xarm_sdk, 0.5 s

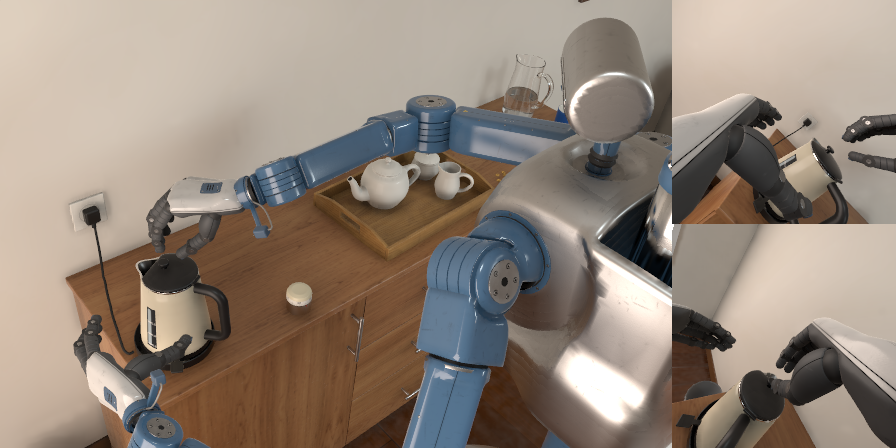R 643 517 1093, 28 32 -91, 61 68 42, 24, tips 22 45 177, 30 88 178, 6 93 183, -18 89 173, -39 92 155. L 556 646 998, 64 -75 -17, -76 -65 -1, 136, tips 22 25 170, 29 -157 172, 5 -159 173, -18 -158 168, -40 -155 141. Camera -335 979 2039, 57 -53 -64, -64 -77 7
right.set_servo_cartesian([643.0, 517.3, 1093.0, 155.2, -0.3, 138.3])
right.set_gripper_position(149)
right.move_thumb(21.5, 45.2, 176.7)
right.move_index(30.0, 88.0, 177.8)
right.move_middle(5.6, 92.7, 182.5)
right.move_ring(-17.7, 89.2, 172.8)
right.move_little(-39.4, 92.1, 155.2)
left.set_servo_cartesian([555.8, 645.5, 998.2, -177.4, -80.0, -51.9])
left.set_gripper_position(850)
left.move_thumb(21.6, 24.7, 169.8)
left.move_index(29.5, -157.4, 171.6)
left.move_middle(5.3, -158.6, 173.1)
left.move_ring(-17.8, -158.4, 167.8)
left.move_little(-39.5, -154.7, 140.8)

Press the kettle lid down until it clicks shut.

right.set_servo_cartesian([583.8, 436.6, 1144.4, 155.5, -0.3, 138.3])
right.set_gripper_position(248)
right.move_thumb(21.5, 36.2, 176.7)
right.move_index(30.0, 97.0, 177.8)
right.move_middle(5.6, 97.7, 177.6)
right.move_ring(-17.7, 98.2, 172.8)
right.move_little(-39.4, 101.1, 155.2)
left.set_servo_cartesian([554.1, 644.3, 999.4, -176.9, -80.1, -52.4])
left.move_thumb(21.7, 25.5, 169.3)
left.move_index(29.5, -157.4, 171.7)
left.move_middle(5.4, -158.6, 173.1)
left.move_ring(-17.8, -158.6, 167.8)
left.move_little(-39.7, -156.3, 140.0)
